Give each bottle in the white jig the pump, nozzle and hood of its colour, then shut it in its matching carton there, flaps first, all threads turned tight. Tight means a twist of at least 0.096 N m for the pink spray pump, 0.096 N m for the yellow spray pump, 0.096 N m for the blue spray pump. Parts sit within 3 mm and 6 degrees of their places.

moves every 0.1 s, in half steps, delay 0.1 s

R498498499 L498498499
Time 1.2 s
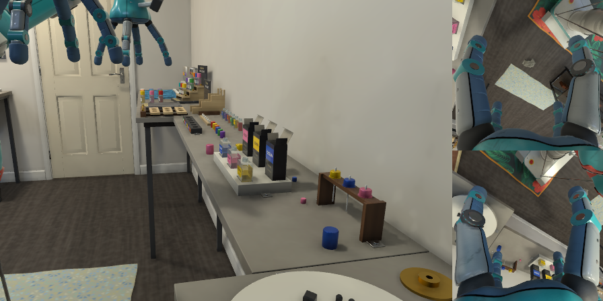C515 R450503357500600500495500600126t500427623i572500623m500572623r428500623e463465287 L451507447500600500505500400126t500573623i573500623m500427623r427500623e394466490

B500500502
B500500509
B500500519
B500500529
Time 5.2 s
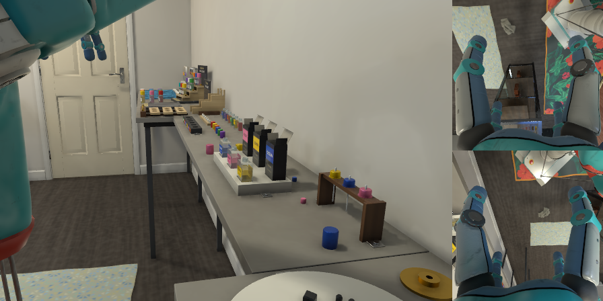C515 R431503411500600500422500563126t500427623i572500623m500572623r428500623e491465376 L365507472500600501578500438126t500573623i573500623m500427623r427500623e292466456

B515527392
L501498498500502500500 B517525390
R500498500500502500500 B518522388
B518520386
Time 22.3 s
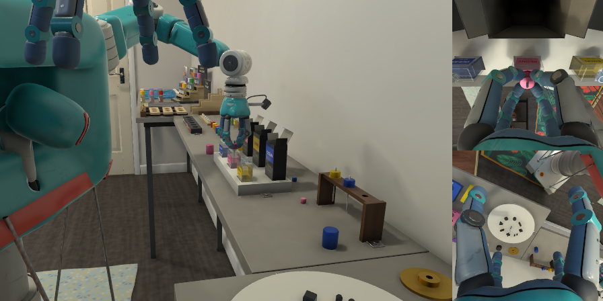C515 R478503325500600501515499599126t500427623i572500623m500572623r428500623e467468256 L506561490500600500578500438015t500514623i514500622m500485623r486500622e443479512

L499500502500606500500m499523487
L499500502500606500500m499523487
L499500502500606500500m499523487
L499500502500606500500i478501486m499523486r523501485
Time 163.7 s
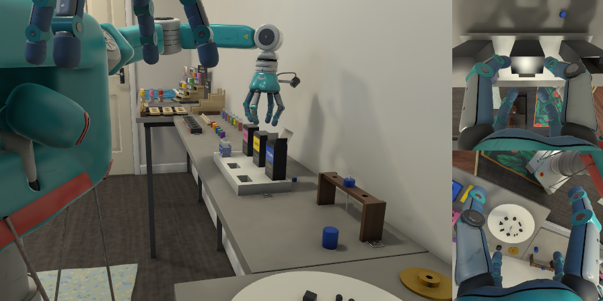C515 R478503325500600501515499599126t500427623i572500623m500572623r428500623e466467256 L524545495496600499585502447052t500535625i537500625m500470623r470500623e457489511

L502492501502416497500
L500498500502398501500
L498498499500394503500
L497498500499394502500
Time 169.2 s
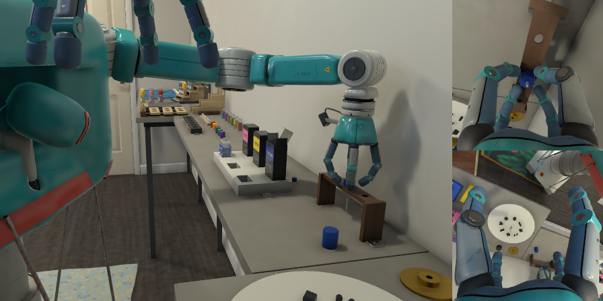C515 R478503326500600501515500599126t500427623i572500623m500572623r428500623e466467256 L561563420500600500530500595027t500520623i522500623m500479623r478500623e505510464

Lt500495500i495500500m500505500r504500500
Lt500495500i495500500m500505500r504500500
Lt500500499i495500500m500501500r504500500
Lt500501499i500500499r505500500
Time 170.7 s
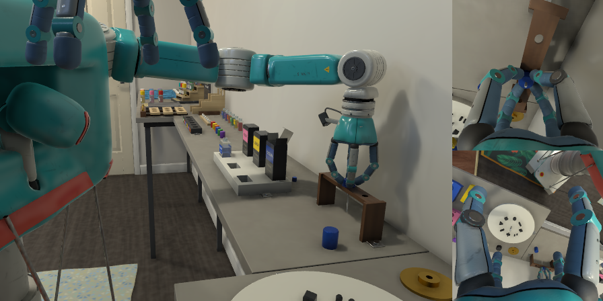C515 R478503326500600501515500599126t500427623i572500623m500572623r428500623e466467256 L561563420500600500530500595016t500513623i516500623m500484624r486500622e505510464

L498438499
L493432500500498500500
L473440503500492500500i480499490m501521489r513499494
L446454506500486500500
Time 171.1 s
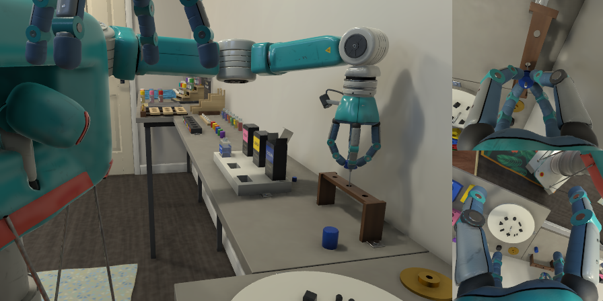C515 R478503325500600501515499599126t500427623i572500623m500572623r428500623e466467256 L561552419500600500530500595016t500513623i516500623m500484624r486500622e505505464

L420468509500478500500i480499490m501521489r513499494
L402478513500472500500t500487493i480499488m501522487r514499492
L400484529502468501500i480499488m501522487r514499492
L406486548500466503500t500486492i478499487m501524486r517498491
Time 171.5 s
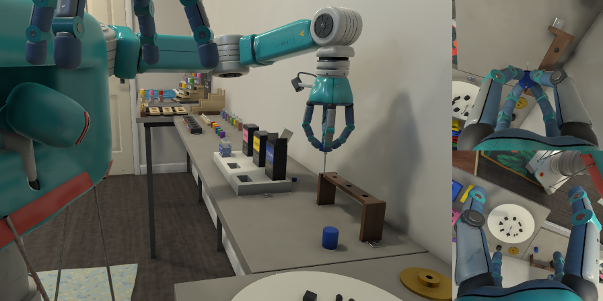C515 R478503326500600501515499599126t500427623i572500623m500572623r428500623e466467256 L546544421501600500515500599016t500513623i516500623m500484624r486500622e500503476

L425490569499466502500t500484491i476498485m501526484r519498489
L442492587499468502500t500483490i475498484m501527482r519498488
L454492598499468502500t500486492i478498487m501524486r516498491
L459492601500470500500t500489494i482498490m501520489r512498494
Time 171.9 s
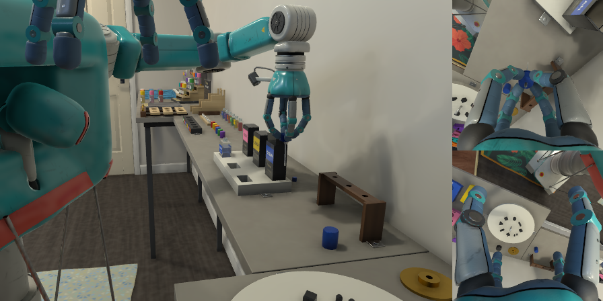C515 R478503326500600501515499599126t500427623i572500623m500572623r428500623e466467256 L530542434500600500490500600016t500513623i516500623m500484624r487500622e488500492

L463494602500470500500i481498490m501520489r511498494
L465494600499470502500i480498489m501521488r512498494
L465494600499470502500i480498489m501521488r512497494
L465494600500470500500i480497489m501521488r512497494
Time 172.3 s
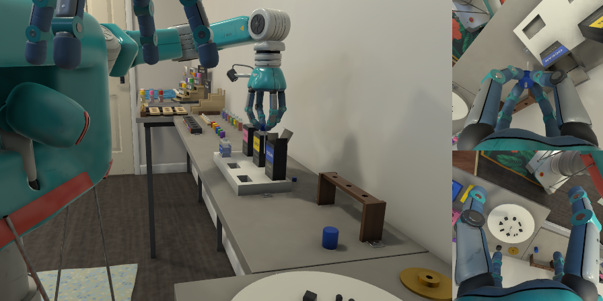C515 R478503326500600501515499599126t500427623i572500623m500572623r428500623e466467256 L521541456500600499468501595016t500513623i516500623m500484624r486500622e469493506

L463494602500470500500i480497489m501521488r512497494
L463494602500470500500i480497489m501521488r512497494
L465494600500470500500i480497489m501522488r512497494
L465494600500470500500i480497489m501522488r512497494
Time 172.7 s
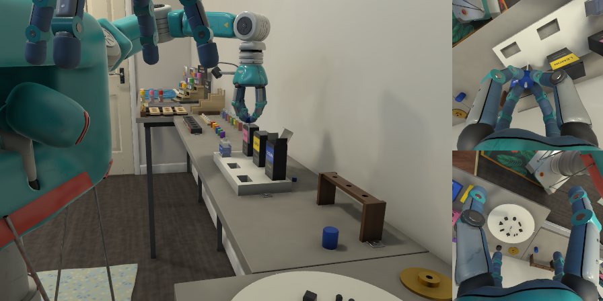C515 R478503326500600501515499599126t500427623i572500623m500572623r428500623e466467256 L514540478500600499448501585016t500513623i516500623m500484624r486500622e449480511

L465494600500470500500i480497489m501522488r512497494
L463494602500470500500i480497489m501522488r511497495
L463494602500470500500i480497489m501522488r511497495e459470488
L467496597500470500500i480497489m501522488r511497495
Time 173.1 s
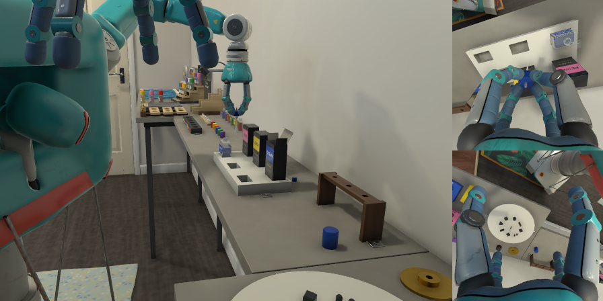C515 R478503326500600501515499599126t500427623i572500623m500572623r428500623e466467256 L506540500500600500430500572016t500513623i516500623m500484624r486500622e436467509

L474514577500472500500i480497489m501522487r512497494
L480530555502474501500i481497489m501522487r512497494
L489524529502484501500i481497489m501522487r512496494
Li481497489m501522487r512496494
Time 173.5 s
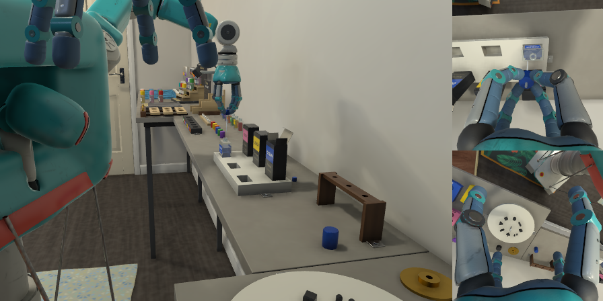C515 R478503326500600501515499599126t500427623i572500623m500572623r428500623e466467256 L500543517500600500417500556016t500513623i515500623m500484624r486500623e432465507

Li481497489m501522487r512496494
Li481496489m501523487r512496494
Li481496489m501523487r512496494
Li481496489m501523487r512496494
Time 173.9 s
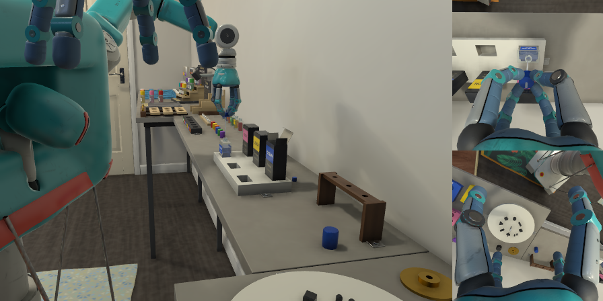C515 R478503326500600501515500599126t500427623i572500623m500572623r428500623e466467256 L500544518500600500416500554016t500513623i515500623m500484624r486500623e432465507

L500498500i481496489m501523487r512496494
L501498498i481496489m501523487r512496494
Li481496489m501523487r512496494
Li481496489m501523487r512496494
Li481496489m501523486r512496494
Li481496489m501523486r512496494
L498510503i481496489m501523486r511496494
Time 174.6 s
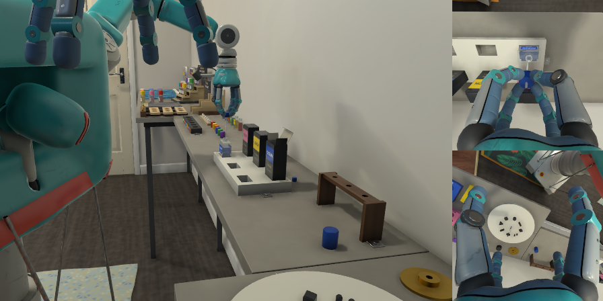C515 R478503326500600501515500599126t500427623i572500623m500572623r428500623e466467256 L500544518500600500416500554016t500513623i515500623m500484624r486500623e432465508

L496530505i481496489m501523487r511496494
L496550505i481496489m501523487r512496494
L496562502i482496490m501523487r513496494
L497556500i482496490m501523487r513496494
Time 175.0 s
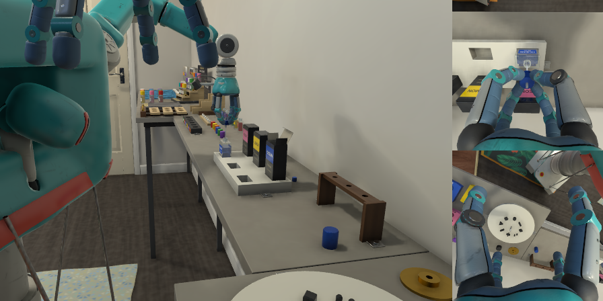C515 R478503326500600501515499599126t500427623i572500623m500572623r428500623e466467256 L499552518500600500416500554016t500513623i515500622m500484623r485500623e434467508

L499538502i482496490m501523487r513496494
L499524502i482496490m501523487r513496494
L498520499i482496490r513496494
L498516499i482496491r513496494
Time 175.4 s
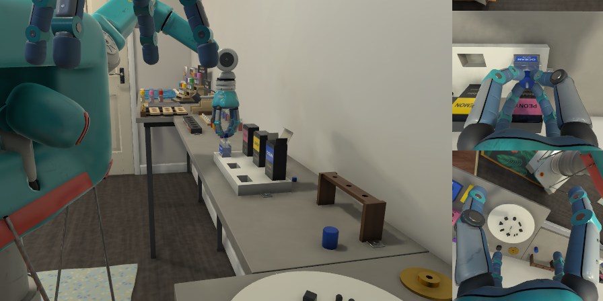C515 R478503326500600501515499599126t500427623i572500623m500572623r428500623e466467256 L499560519500600500416500554016t500514623i515500622m500484623r485500623e437470510

Lt500487493i481495490m500523486r515496493
Lt500485492i480495489m500525485r517496491
Lt500484491i478495487m500527483r520496489
Lt500483490i477495486m500527482r521496488
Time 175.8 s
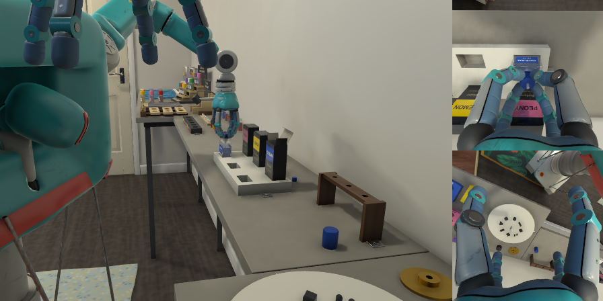C515 R478503325500600501515499599126t500427623i572500623m500572623r428500623e466467256 L499561518500600500416500554016t500514623i514500622m500485623r485500623e437470510

L499504502i477495486m500526483r521496488
L499498502i478495487r521495488
L498494499i478495487r521495488
L498492499i478495487r521495488
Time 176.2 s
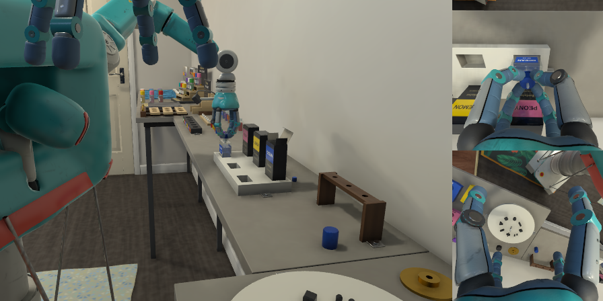C515 R478503325500600501515499599126t500427623i572500623m500572623r428500623e466468256 L499561519500600500416500554016t500514623i514500622m500485623r485500623e437470510

Lt500485492i481495490m500523487r517496491
L498496499t500488493i484495492m500519489r514496493
L498504499i484495492m500520489r514496493
L499510502i484495491m500522487r514496493
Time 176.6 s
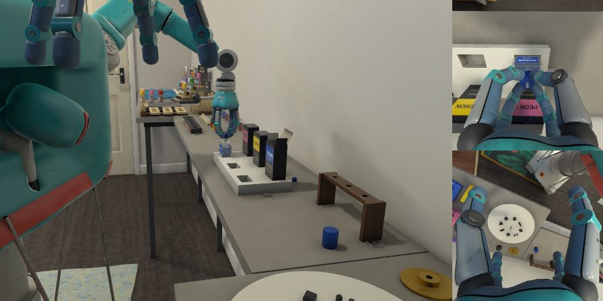C515 R478503326500600501515500599126t500427623i572500623m500572623r428500623e466467256 L499560518500600500416500554016t500514623i515500623m500485623r485500623e437470510

L499508502i484495491r514496493
L499502502i483495491r513496493
Lt500485493i481495490m499524486r516496492
L499502502t500484491i479495488m499525484r518495490
Lt500482490i477495486m499527482r520495489
L499502502500522500500t500482489i477495486m499527482r520495489
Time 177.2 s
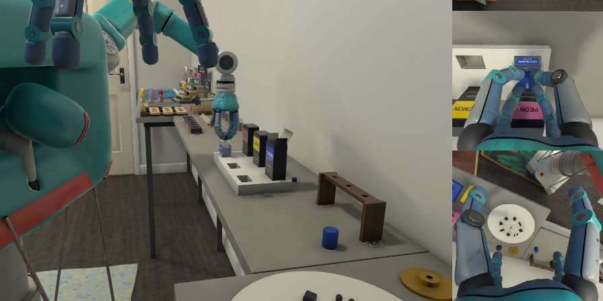C515 R478503325500600501515499599126t500427623i572500623m500572623r428500623e466467256 L499561518500600500416500554016t500514623i515500623m500485623r485500623e437470510

L499502502500564500500i477495486m499526484r520495489
L499502502500594497500i477495486m499526484r520495489
L499502502500604497500i477495486m499526484r520495489
L497502500501606498500i477495486m499526484r520495489
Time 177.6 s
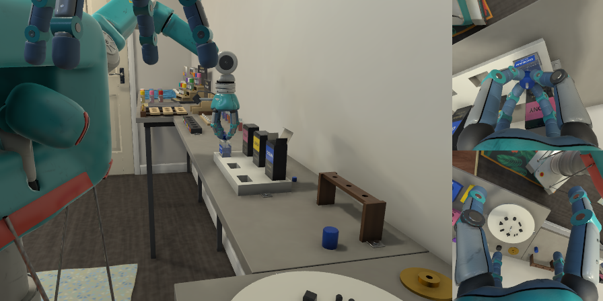C515 R478503325500600501515499599126t500427623i572500623m500572623r428500623e466467256 L499562518501600500451501587015t500513623i514500623m500485623r485500623e437470510

L498502499500608500500i477495487m499526484r520495489
L497502500500608500500i477495487m499526484r520495489
L499502502501608498500i478495487m499526484r520495489
L497502500501606498500i478495486m499526483r520495488
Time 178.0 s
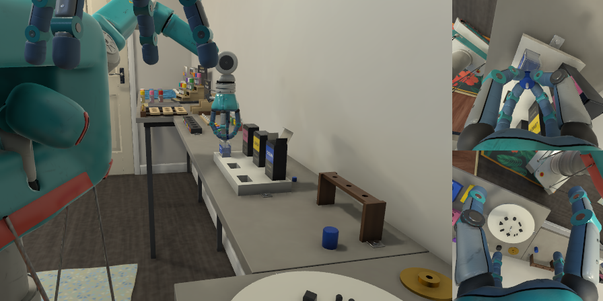C515 R478503325500600501515499599126t500427623i572500623m500572623r428500623e466467256 L499562518500600500526500597015t500513623i514500623m500485623r485500623e437471510

L497502500500606500500i478495486m499526483r520495488
L497502500498608499500i478495487m499526484r520495489
L497502500498608499500i478495487m499526484r520495489e495508504
L497500500501606498500i478495487m499526484r520495489
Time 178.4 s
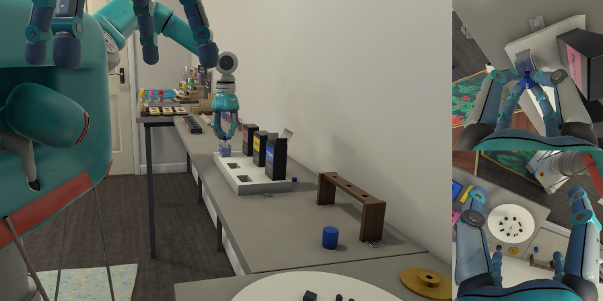C515 R478503325500600501515499599126t500427623i572500623m500572623r428500623e466467256 L499562518500600500586500550015t500514623i514500622m500485623r485500623e437471510

L497502500501606498500i478495487m498526484r520495488
L497502500500606500500i478495487m498526484r520495488
L497500500500608500500i478495487m498526484r521495488
L497502500501608498500i478495487m498526484r520495488
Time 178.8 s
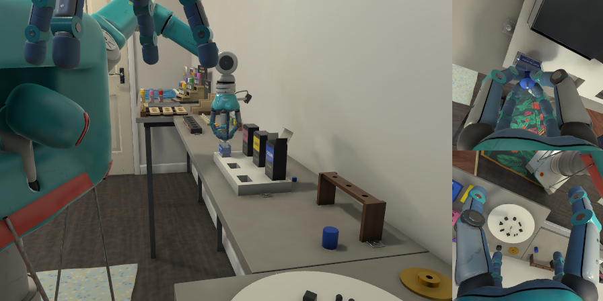C515 R478503325500600501515499599126t500427623i572500623m500572623r428500623e466468256 L499562518500600500597500476015t500514623i514500622m500485623r485500623e437472511

L496502502500606497500i478495487m498526484r520495488
L496500502498606499500i478495487m498526484r520495488
L498500503500608500500i478495487m498526484r520495488
L498502503501606498500i478495487m498526484r520495488
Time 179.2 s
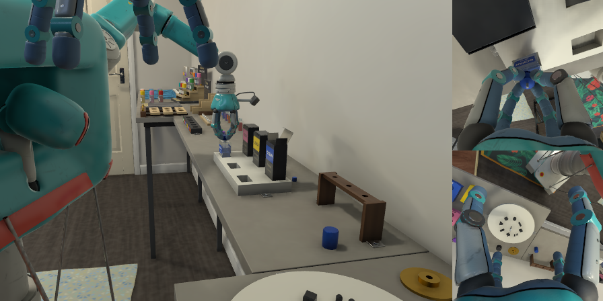C515 R478503325500600501515499599126t500427623i572500623m500572623r428500623e466468256 L499562518500600499552499415015t500514623i514500622m500485623r485500623e437472511

L499502502501606498500i478495487m498526484r520495488
L499500502501606498500i478495487m498526484r520495488
L499500502500606500500i478495487m498526484r520495488
L499500502498606499500i478495487m498526484r520495488
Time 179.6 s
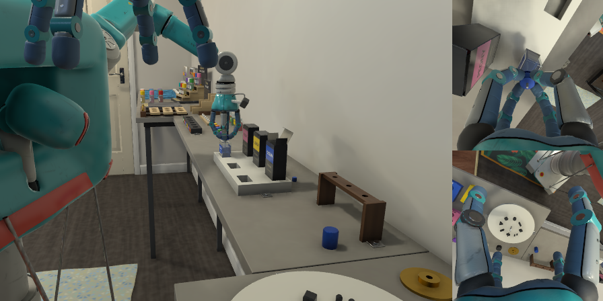C515 R478503325500600501515499599126t500427623i572500623m500572623r428500623e466468256 L499562518500600500477500403015t500514623i514500623m500485623r485500623e437472511

L499502502500606497500i478495487m498526484r520495488
L499500502500606497500t500491495i488497494m499514493r511497495
L499500502501608498500t500499500i499500500m500501500r500500501
L499500502501584498500t500501500i501500500m500499500r498500500
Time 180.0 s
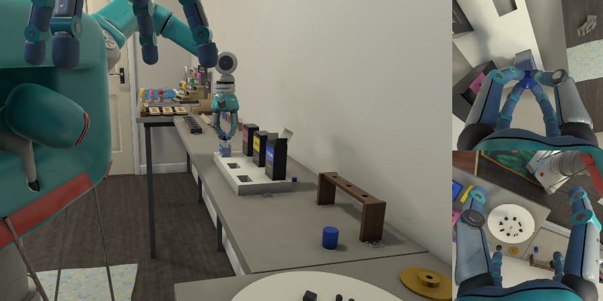C515 R478503325500600501515499599126t500427623i572500623m500572623r428500623e466468256 L499562518500600500416500446016t500514623i515500623m500485623r485500623e436472511

L499500502500542500500t500502500i502500500m500497500r497500500
Lt500503499i503500499m500497499r497500499
Lt500507500i507500500m500493500r493500500
Lt500507500i507500500m500494500r494500500
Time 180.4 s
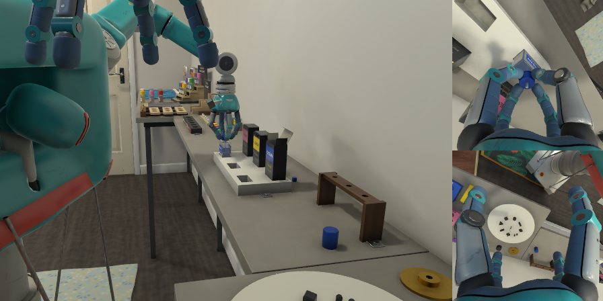C515 R478503326500600501515500599126t500427623i572500623m500572623r428500623e466468256 L499562518500600500404500473023t500518623i518500623m500481623r482500623e437472511

Li505500500
Li502500500
hold
L498498499
L500498497500492500500e496504502
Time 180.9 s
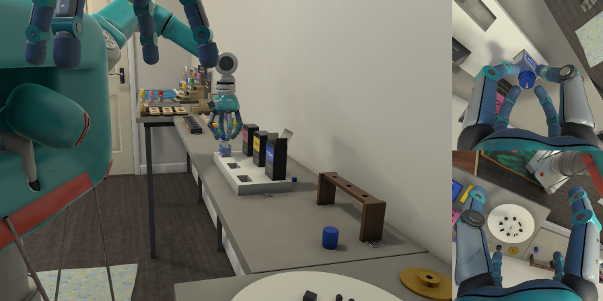C515 R478503326500600501515500599126t500427623i572500623m500572623r428500623e466468256 L499562518500600500404500472034t500524623i524500623m500476623r477500623e437472511

L500498497500456500500e496504502
L500498497500418500500
L497498500500398503500
L499498502499394502500
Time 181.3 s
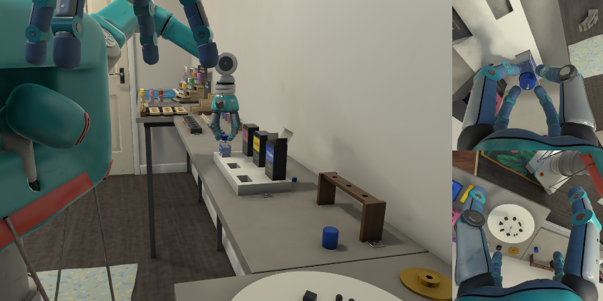C515 R478503326500600501515500599126t500427623i572500623m500572623r428500623e466468256 L499562518500600500423500437034t500524623i524500623m500476623r477500623e436473511

L500498500499392502500
L500496500500392500500
L500498500502394501500
L497498500500394503500
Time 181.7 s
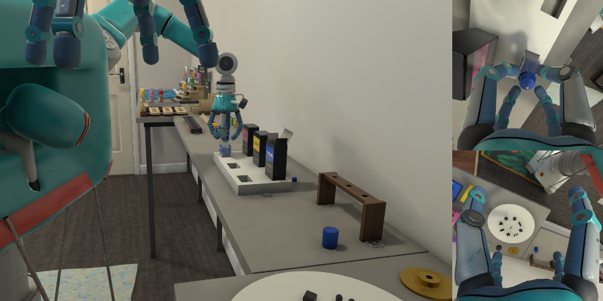C515 R478503326500600501515500599126t500427623i572500623m500572623r428500623e466468256 L499562518500600500491500400034t500524623i524500623m500476623r477500623e437472511

L498498499499392502500
L500498500500392500500
L500496500500394500500
L497498500499394502500e496504502
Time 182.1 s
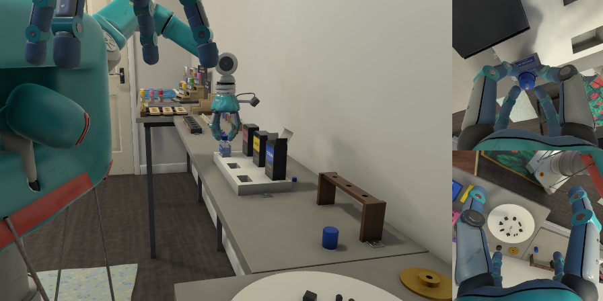C515 R478503326500600501515500599126t500427623i572500623m500572623r428500623e466468256 L499562518500600500564500423034t500524623i524500623m500476623r477500623e437472510

L497498500499392502500
L500498500500392503500
L499498502500394503500
L500498500499394502500
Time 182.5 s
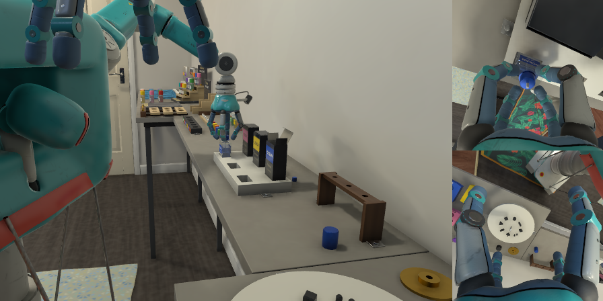C515 R478503326500600501515500599126t500427623i572500623m500572623r428500623e466468256 L499562518500600500600500491034t500524623i524500623m500476623r477500623e437472511

L500498500500392500500
L498498499502392501500
L497498500500394503500
L499496502499394502500
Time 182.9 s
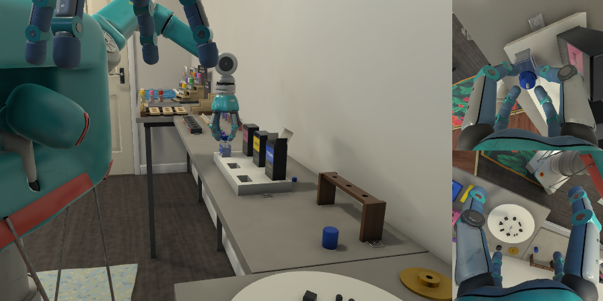C515 R478503326500600501515500599126t500427623i572500623m500572623r428500623e466468256 L499562518500600500576500564034t500524623i524500623m500476623r477500623e437472510

L499498502499392502500
L500498500499392502500
L498498499499392502500
L498498499502394501500
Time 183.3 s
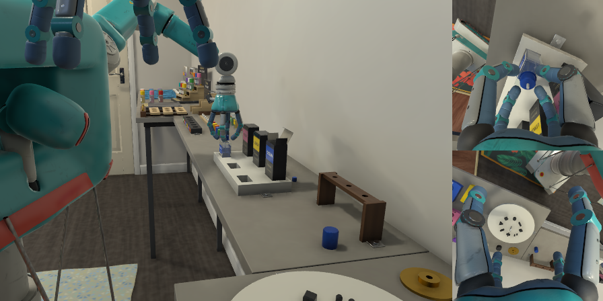C515 R478503326500600501515500599126t500427623i572500623m500572623r428500623e466468256 L499562518500600499508501600034t500524623i524500623m500476623r477500623e438471510

L500498500502394501500e499504502
L500498500499392502500t500496500i496500500m500505500r503500500
L500498500499392502500t500495500i495500500r504500500
L497498500499400502500t500495500i495500500m500506500r504500500
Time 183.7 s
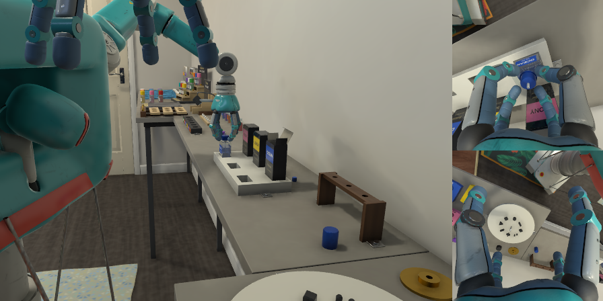C515 R478503326500600501515500599126t500427623i572500623m500572623r428500623e466468256 L499562518500600500435500576030t500522623i522500623m500478623r478500623e437471510

L497496500500438500500t500495500i495500500m500506500r504500500
L497496500500476500500t500495500i495500500m500506500r504500500
L500498500t500495500i495500500m500506500r504500500
L500498500500508500500t500500499i495500500m500501499r505500500
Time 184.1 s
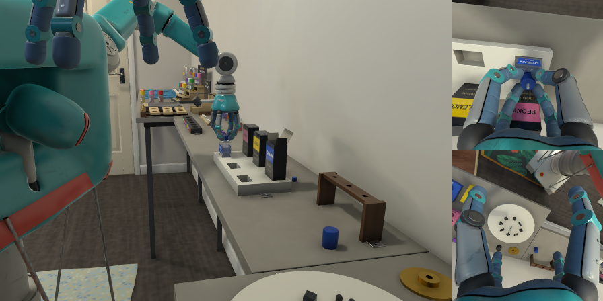C515 R478503326500600501515499599126t500427623i572500623m500572623r428500623e466468256 L499562518500600500411500546020t500516623i517500623m500483624r482500623e437471510

L500498500500544500500t500499500i499500500m500503499r501500500
L499500502501584498500t500492496i491500495m500512494r509500495
L499500502501604498500t500485493i482500489m500521489r518500490
L498498499501606498500t500482490i476500485m500526485r523500486
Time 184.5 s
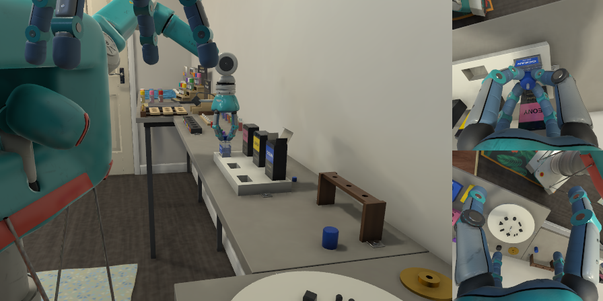C515 R478503326500600501515500599126t500427623i572500623m500572623r428500623e466468256 L499562518500600500437500578017t500515623i515500623m500485623r484500623e438471510

L498498499498606499500m500525485
L500498500498608499500m500522486
L499498502501608498500
L500498500501608498500
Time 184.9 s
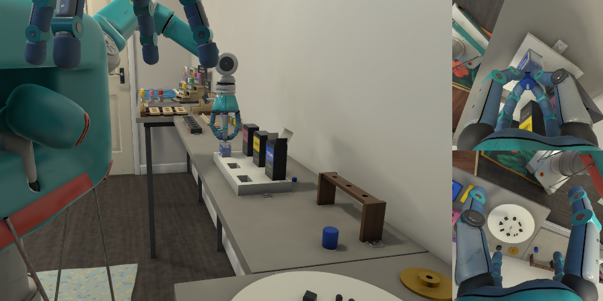C515 R478503326500600501515500599126t500427623i572500623m500572623r428500623e466468256 L499563518500600499511501599014t500515623i514500622m500487623r485500622e438471510

L500498500501608498500
L500498500500606497500
L498498499500606497500
L498498499500608497500
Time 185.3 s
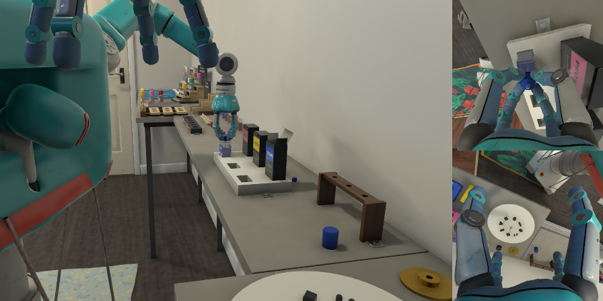C515 R478503326500600501515500599126t500427623i572500623m500572623r428500623e466468256 L499563518500600500578500563014t500515623i514500622m500487623r485500622e438471510

L500498500500608497500
L500498500500606497500e496508505
L498498499501606498500
L498498499501608498500
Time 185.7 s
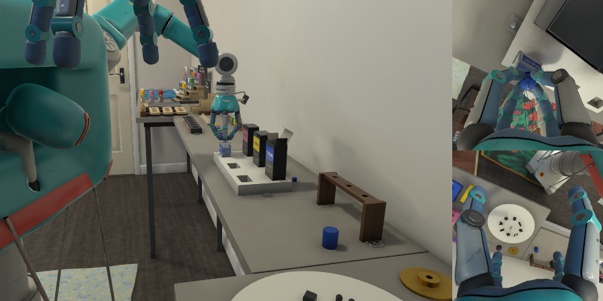C515 R478503326500600501515499599126t500427623i572500623m500572623r428500623e466468256 L499563518500600500599500489014t500515623i514500622m500487623r485500622e437472511

L498498499500608497500t500483490i478501486r522501487
L500498500498608499500i478501487r522501487
L498498499498608499500i478501486r522501486
L498498499500606497500i478501486r522501486
